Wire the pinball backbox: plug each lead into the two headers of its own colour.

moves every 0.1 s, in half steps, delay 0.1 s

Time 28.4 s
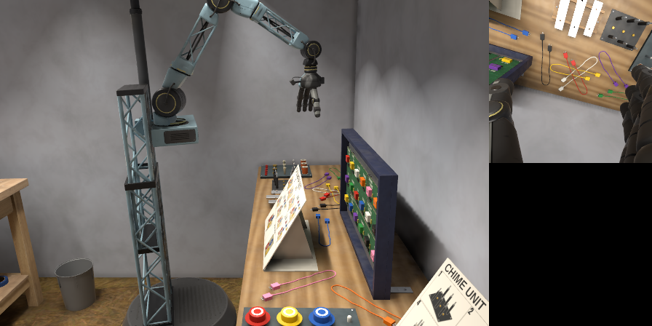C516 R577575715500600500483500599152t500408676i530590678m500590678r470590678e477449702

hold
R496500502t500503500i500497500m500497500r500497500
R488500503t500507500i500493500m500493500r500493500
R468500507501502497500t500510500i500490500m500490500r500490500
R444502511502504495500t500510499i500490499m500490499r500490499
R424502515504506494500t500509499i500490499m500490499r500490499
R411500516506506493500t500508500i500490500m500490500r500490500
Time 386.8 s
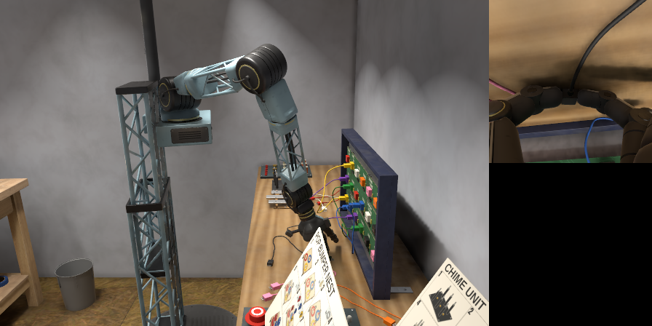C516 R567688567537593496527494596016t500479658i530619662m500518659r470612667e512516540

R500496500497498497500t500508496i500492506m500488494r500496502
R497488499496496495500t500510495m500485492r500494504
R493472494492490492500i500492506r500494504
R489454485491482489500i500492505m500485492r500493504
R489438468491478484500i500492505m500485493r500496502e423466456
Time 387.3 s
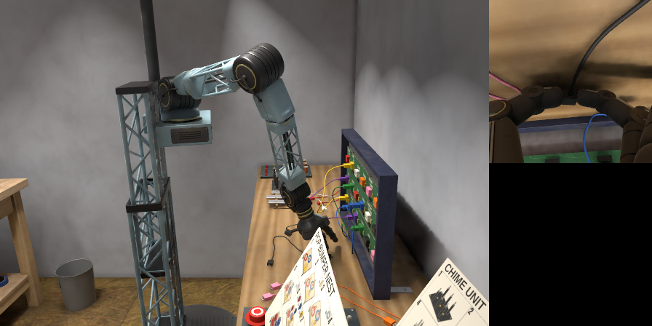C516 R566684566541591495522495597014t500480657i530611668m500517659r470605672e507513537

R486432452493478483500i500492505r500497501e402464448
R486432445496482484500i500492505r500497501
R493442448497486488500i500494503r500496502
R509460464499490492500i500497501r500495502
R526478478
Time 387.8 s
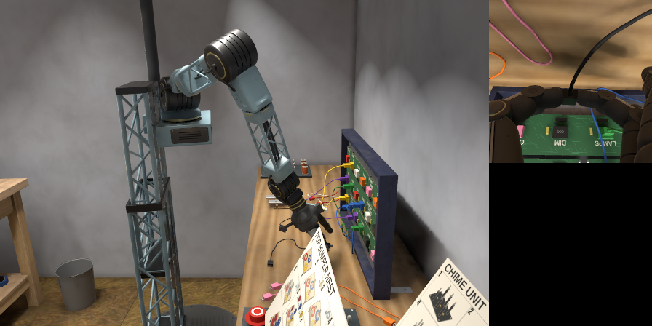C516 R564668555552585498506499600014t500480657i530599675m500517659r470599675e488504528

R539492490i500497501r500496501
R542498496
R529500496i500496502
R514500498
R507500497
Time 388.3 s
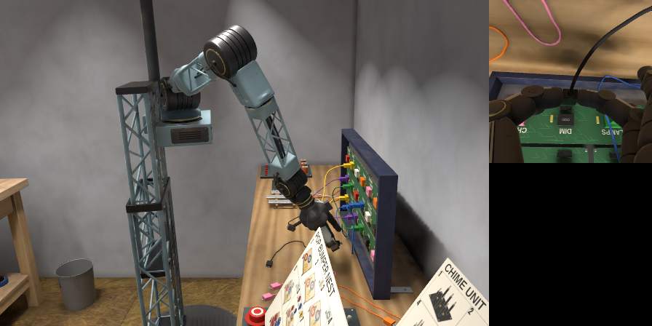C516 R572666553553585499505499600014t500480657i530596676m500517659r470594676e491503530

Re499504498
R501500502
hold
Ri500510495r500508496
Rr500510495
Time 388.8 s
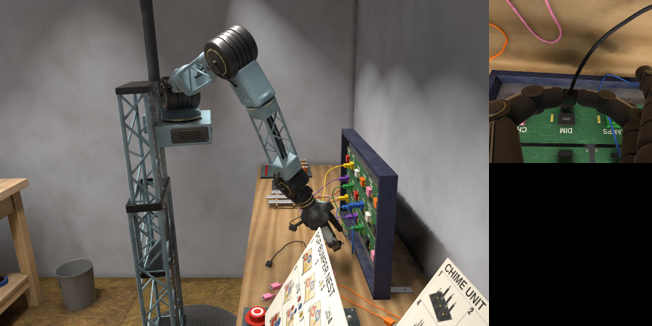C516 R572666553553585499505499600014t500480657i530595676m500517659r470594676e491503530

Ri500510495r500510495
Ri500510494r500510494
Ri500510494r500510494
Ri500509494r500510494
Ri500509493r500509494
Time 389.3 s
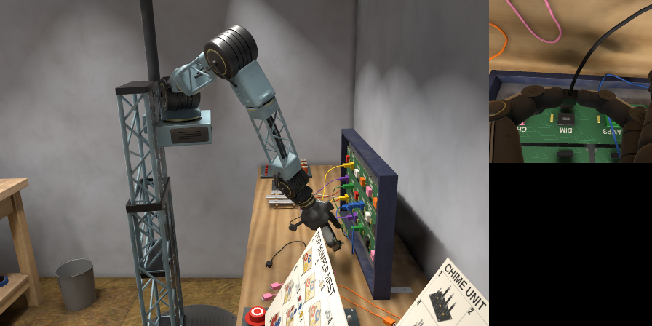C516 R572666553553585499505499600014t500480657i530612667m500517659r470610668e491503530

Ri500507495r500509493
hold
hold
R508500499
R517500499
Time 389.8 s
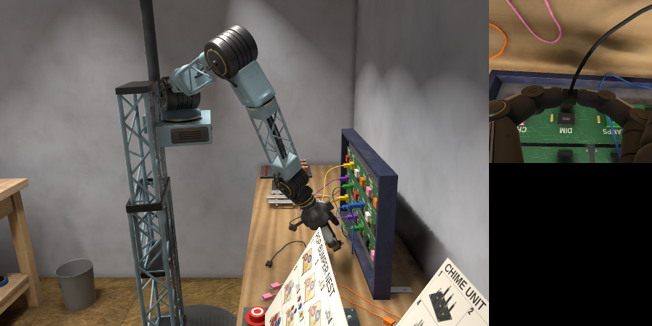C516 R572666553553585499505499600014t500480657i530620661m500517659r470620660e492503530

R530500498
R536502498
R540500496
R538500497e519506509
R533500497e516504508
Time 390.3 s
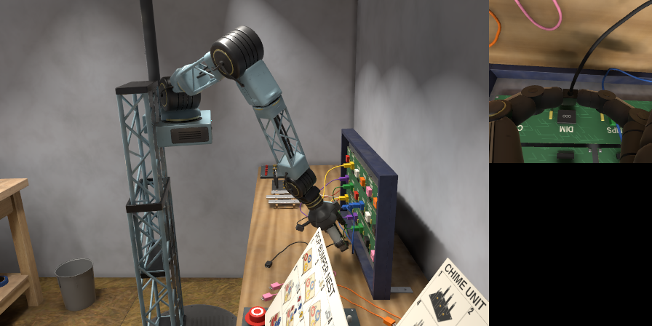C516 R580666552553585499505499600014t500480657i530620661m500517659r470621659e497504533

R523502499
R514500498
hold
hold
hold
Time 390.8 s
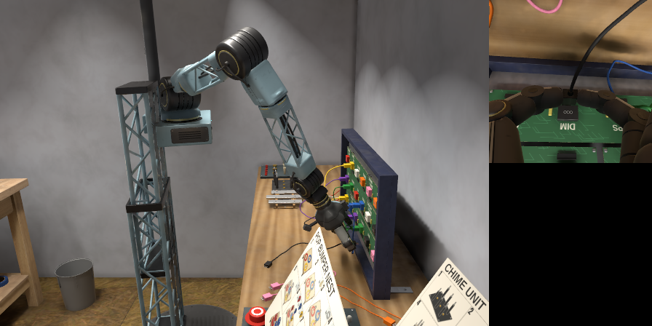C516 R584666551553585499505499600014t500480657i530620661m500517659r470621659e499504534

hold
hold
hold
R510492502502498499500
R520486502504498498500
R524488501
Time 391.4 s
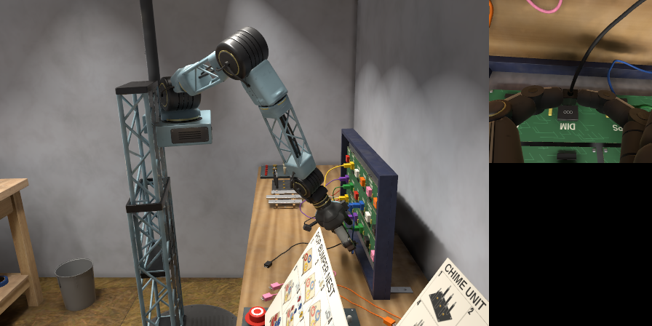C516 R585665552554584500504498600014t500480657i530620661m500517659r470621659e499504534

R520496500
R514500498
R512500497
R511500500
R511502500
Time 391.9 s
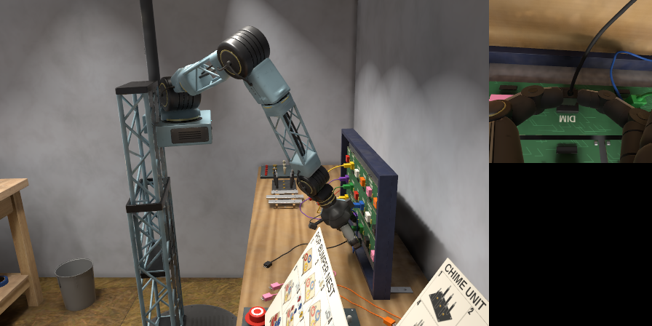C516 R590664551554584501504497600014t500480657i530620661m500517659r470621659e501504535

R511502500
R511502500
hold
hold
hold
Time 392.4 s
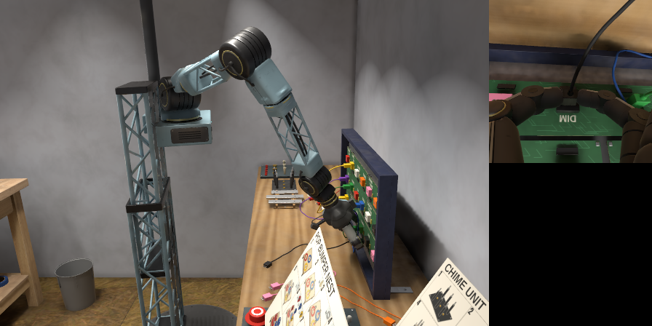C516 R591665551554584501504497600014t500480657i530620661m500517659r470621659e501504535

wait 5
Rt500503499i500504497m500495499r500503498
Rt500512494i500501499m500481490r500500501
Rt500520488i500497503m500469480r500497503
Rt500523486i500492507m500465475r500492506
Rt500524485i500491507r500492506
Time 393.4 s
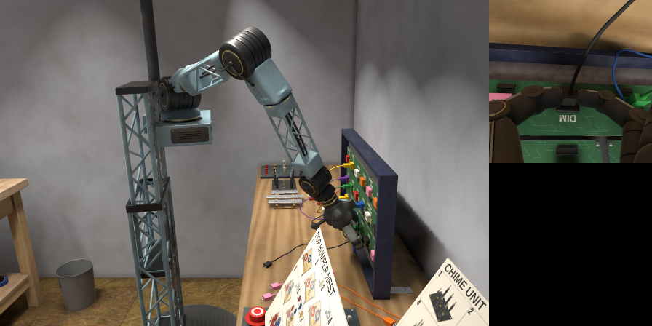C516 R591665551554584501504497600013t500480657i530620661m500516659r470620660e501504535

Ri500491507r500492506
Ri500492505r500492505
Ri500494504r500492505
hold
Ri500492505r500492505
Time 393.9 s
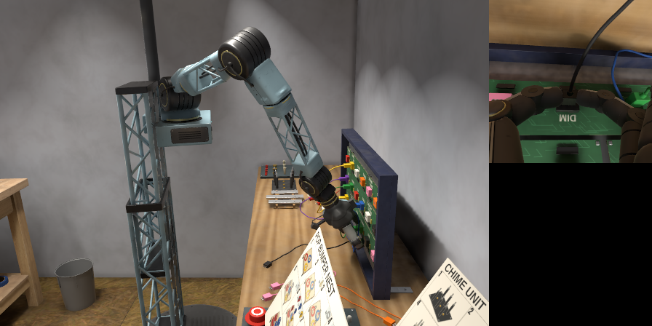C516 R591665551554584502503496600013t500480658i530611668m500516659r470615664e501505535

Ri500508494r500507495
Ri500515487r500515488
Ri500516487
Rr500510491
Rr500503497
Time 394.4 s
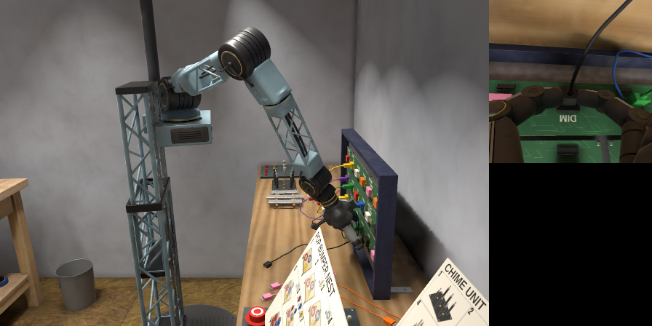C516 R591665551554584501504497600013t500480658i530624657m500516659r470627654e501505535

Rr500500499
Rr500498501
hold
hold
hold
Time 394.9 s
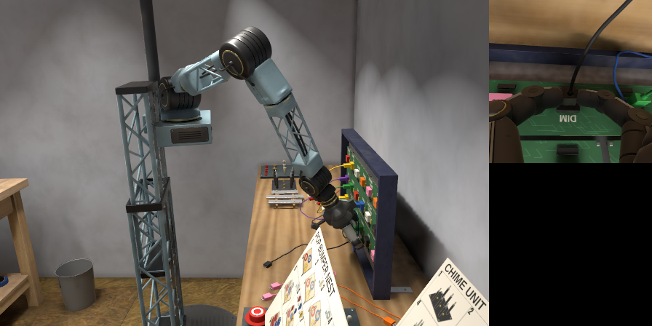C516 R591665551554584500504497600013t500480658i530626655m500516659r470625656e502504536

R509500501
R512502502
R515502500
R517502499
R520502500
R522502500
R524502501
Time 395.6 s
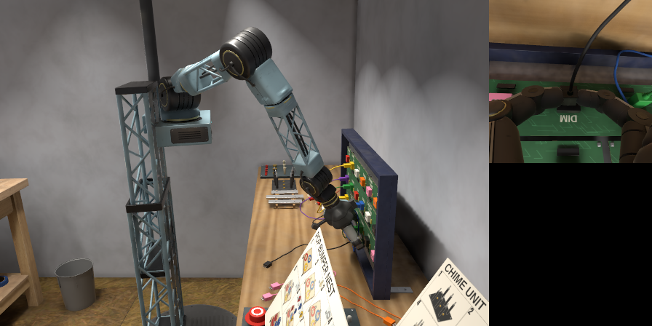C516 R592665551554584501504497600013t500480657i530627655m500516659r470625656e502505536

R520504500
hold
hold
R509502501t500497501i500498502m500505501r500498503
R501500502t500492501i500497503m500510501
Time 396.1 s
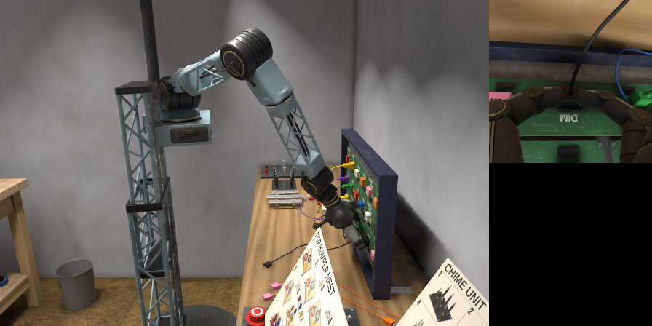C516 R592665551554584501504497600013t500480657i530627655m500517659r470626655e502505536

R500502500t500490501m500513501r500498503
R498502501501500502500t500490501i500497503m500511501
R496500500t500496500m500503500
R489494500t500500501i500497502m500498500r500501499
R471486499t500502500
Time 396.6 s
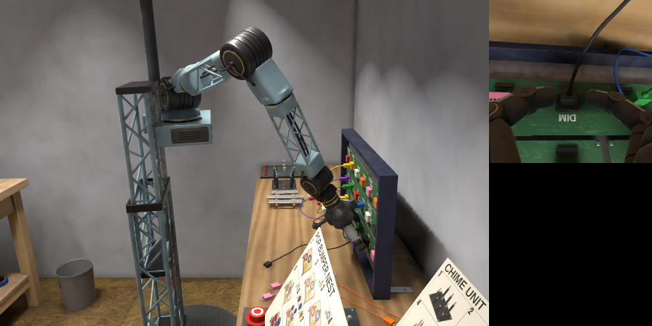C516 R591664551554584501503496600034t500470658i530623658m500528660r470622659e502504536

R453480502500504500500i500500499r500503497e467476488
R440476501500514500500i500502498e463466490
R432476505501526502500i500503498e477460503
R429478506502542504500i500502499e495456515
R430480508502554504500e510460524
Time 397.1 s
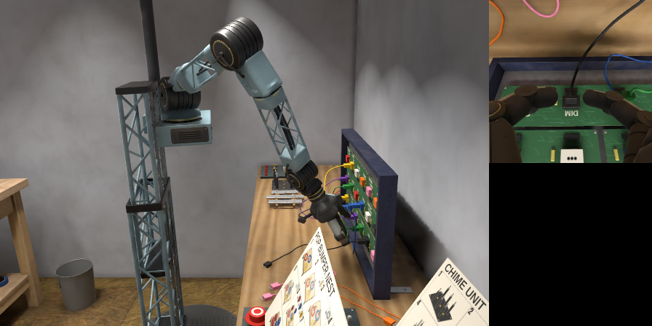C516 R576659552553585492521496598030t500472658i530626656m500526660r470622659e495496535

R430484508502560504500e517466525
R429486506502562504500e520474526
R430488508502564506500e518482523
R430492510502566506500e519490518
R432502514502564504500e523504512
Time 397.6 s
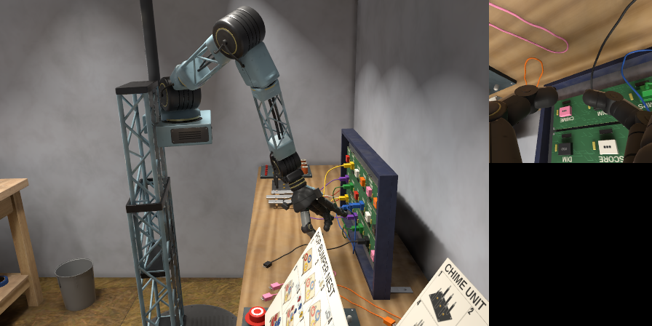C516 R558655553539587469569495573030t500472658i530625657m500526660r470622659e498490540

R433510517502564504500e524518505
R432518520502564504500e521530498
R433520522503564503500e518536497
R433524522503564503500e517540493
R435524521503564501500e513540490
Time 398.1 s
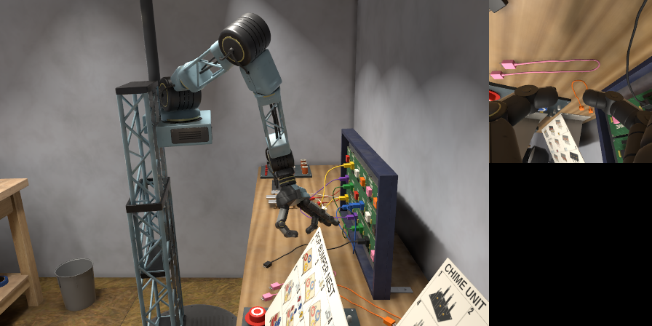C516 R540659557516588456597494525030t500472658i530625657m500526660r470622659e502497539

R438526522503564501500e507546486
R439530521503564501500e501550482
R446538521504564500500e498558479
R452546520504564500500e497564477
R458552520504560498500e495570478
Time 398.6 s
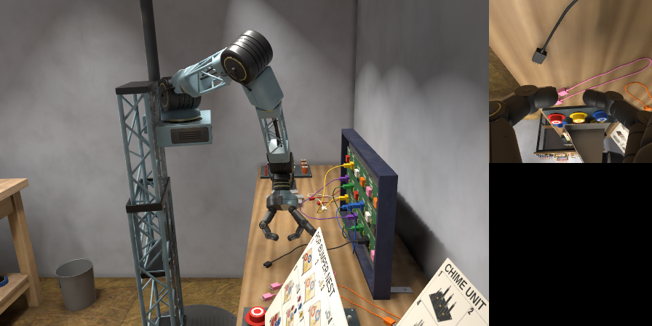C516 R525668563491590457595494469030t500472658i530625657m500526660r470622659e502511534

R462554518502556499500e490570476
R467552510502542499500e487562479
R474544500502528499500r500504496e487548484
R483530496500514500500e491528489
R492516497
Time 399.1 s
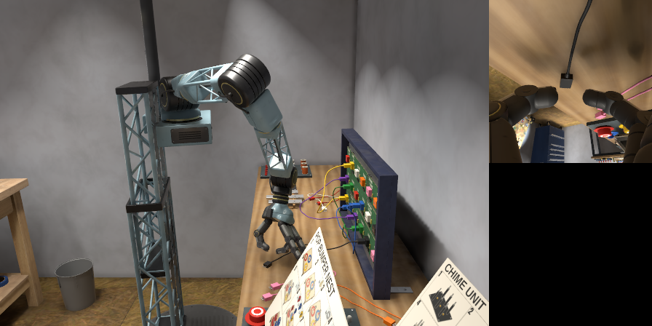C516 R517679565478590463579494439030t500472658i530625657m500526660r470622659e499524529

R499506498500500500500
R501502497
hold
R500500500
R500500500
R498506496
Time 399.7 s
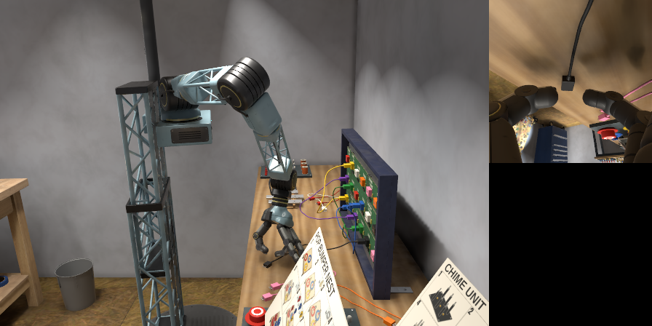C516 R517680564478590463579494439030t500472658i530625657m500526660r470622659e499525529

R495514493
R491522489500502500500
R490526487
R493526490e490524491
R496522495e492518492
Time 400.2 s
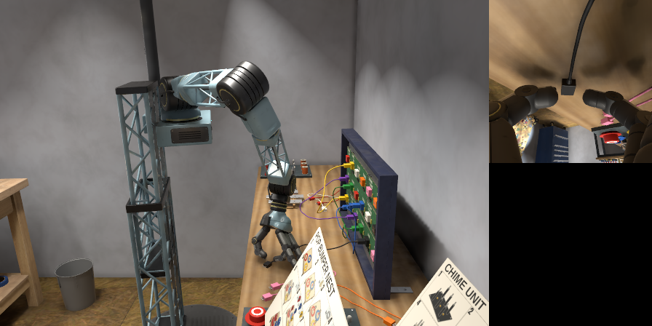C516 R515685562478590463578494438030t500472658i530625657m500526660r470622659e498529528

R497514497
R498510496
hold
hold
hold
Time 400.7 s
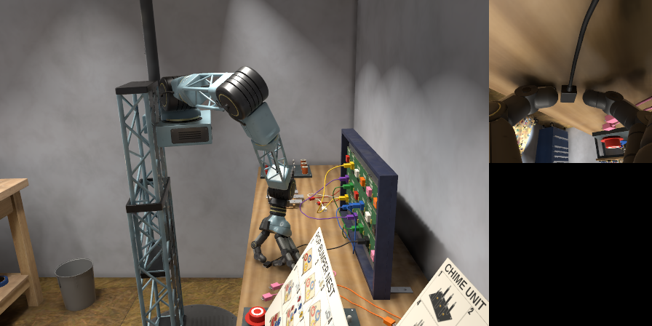C516 R514688561478590463578494438030t500472658i530625657m500526660r470622659e498531528

hold
R500502500
hold
R500504500
R500504500
R500504500
R500500500
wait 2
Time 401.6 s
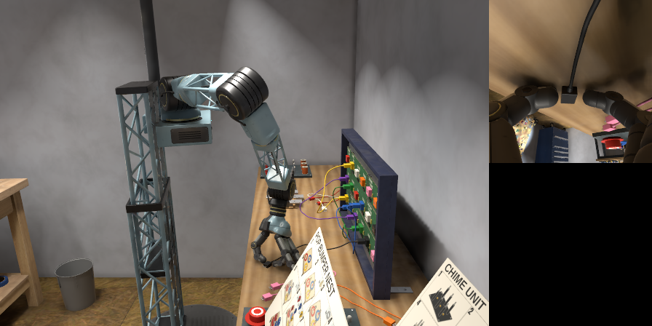C516 R514688561478590463578494438030t500472658i530625657m500526660r470622659e498531528

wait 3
Rt500503500m500497500r500502498
Rt500505500m500495500
hold
Rm500495500r500503497
Rt500503500m500495500
Rm500495500
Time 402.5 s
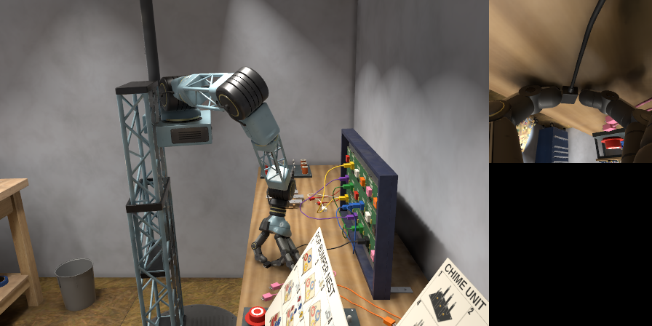C516 R514688561478590463578494438019t500477658i530625657m500519660r470621661e498532528

Rt500503500m500499500
Rt500500499i500499501m500498499
Rt500501498i500496504m500496497r500500499
Ri500492507r500496503
Rt500503499i500491508m500495498r500495504
Ri500491507r500496503
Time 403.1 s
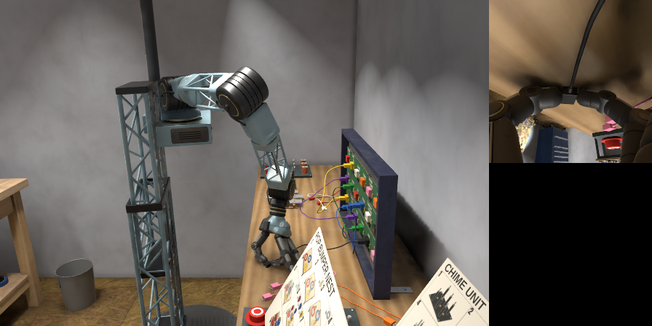C516 R514688561478590463578493438017t500478657i530622660m500517659r470614666e498531528

Ri500490507
Rr500499500
Ri500492506
R499500503t500505498i500492506m500492497r500503498
R499496503t500508496m500487494
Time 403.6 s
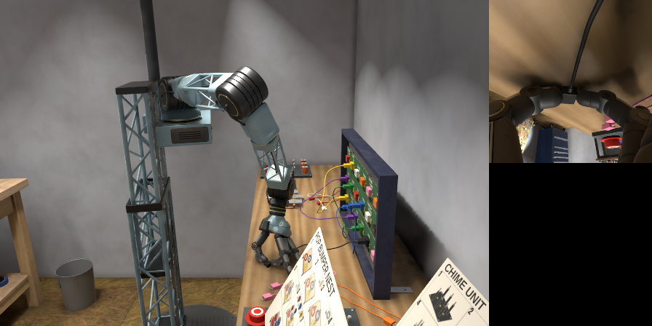C516 R515688561479590462578492438016t500478658i530618663m500517659r470607671e498531528

R502486504t500510495m500485492r500504497
R505470502503496501500i500492506m500485492r500500499
R514456496503486501500t500510495i500492505m500485493r500498501
R524450485501472502500i500492505r500494503e501440508
R536450476501458502500i500493504r500492505e504436514
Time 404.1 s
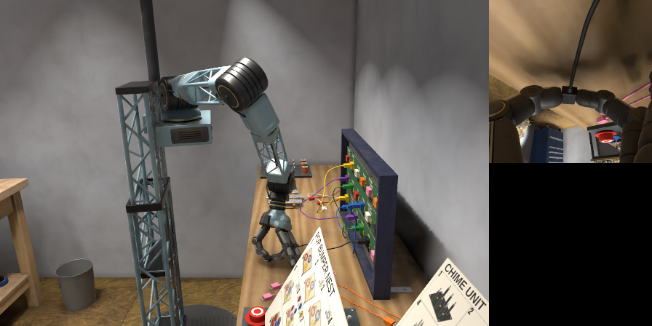C516 R517680560483591462584493446014t500479658i530607670m500516659r470608670e498522529

R541452470501446502500i500492504e499432513
R545454463501440502500r500493503e495428513
R544454460500438500500i500495503r500497502e488428514
R544454460500436500500i500495502r500497501e484426513
R545454462500436500500r500496501e479426513
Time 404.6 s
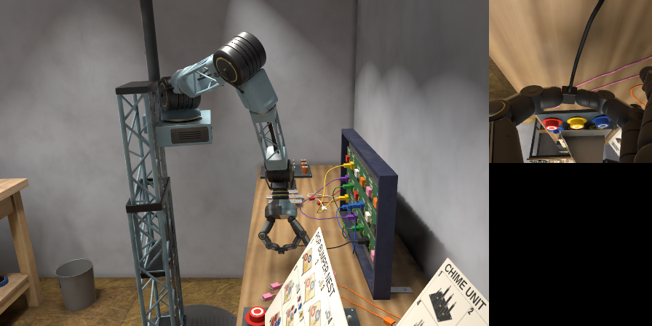C516 R528668551503591458600495495014t500478658i530598675m500516659r470599675e496504532

R545454462500438500500r500498501e475428513
R544454460502438499500r500497501e469430513
R546456459500436500500e469432513
R548458460500436500500e471440514
R554462464500438500500e476450515
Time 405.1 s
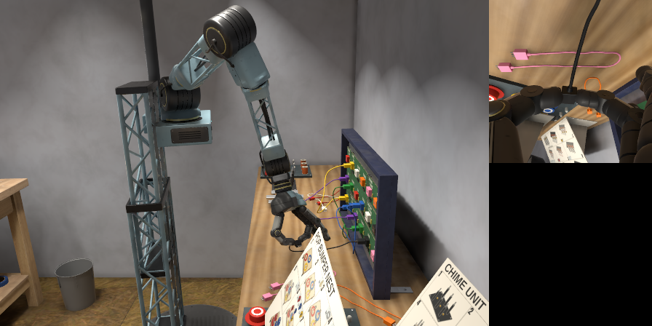C516 R540657541524591466587496549014t500478658i530595676m500516659r470594676e490487536

R558468467500438500500e479458513
R562472467500438500500e485470511
R563476469502436499500
R565474468502436499500
R565476468500438500500
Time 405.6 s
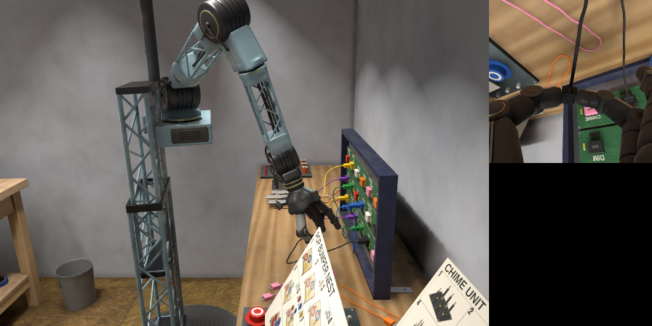C516 R556649534538591484547496588014t500478658i530595676m500516659r470594676e487479540

R566476470499440498500
R566478472499444498500
R563482475501454497500
R565488484502468499500
R561494490500484500500
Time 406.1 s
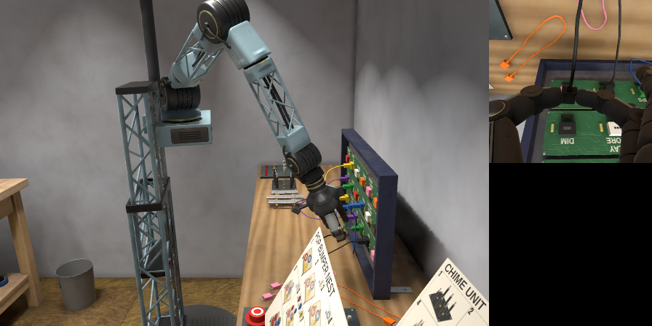C516 R572644527541591502504496600014t500478658i530595676m500516659r470594676e488481539

R559498495
R545500498
R530500498
R514500498
R506500500
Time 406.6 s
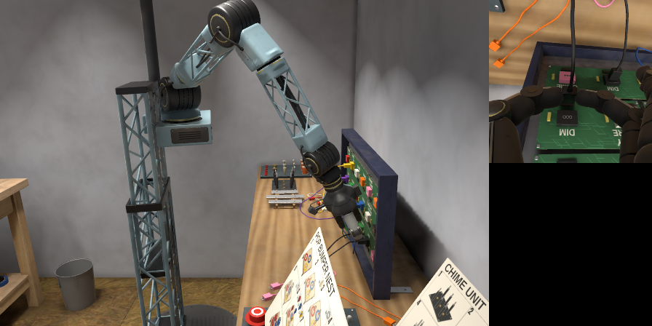C516 R582644526541591503502496600014t500478658i530595676m500516659r470594676e495483541

hold
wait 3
Rt500511494i500510495m500486493r500510495
hold
Ri500510495r500510495
Ri500510494r500510494
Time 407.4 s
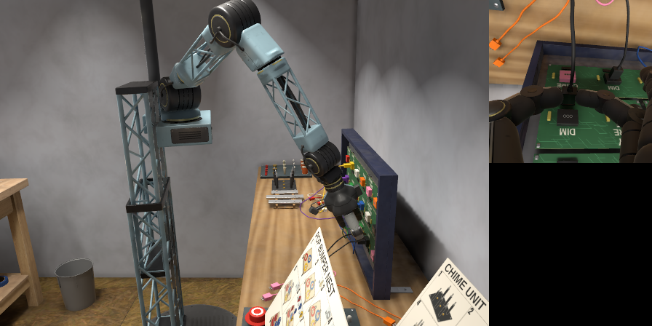C516 R582644526541591502502496600014t500479658i530603672m500516659r470602672e495483541

Ri500510494r500510494
Ri500509494r500510494
Ri500509493r500509493
Ri500509493r500509493
hold
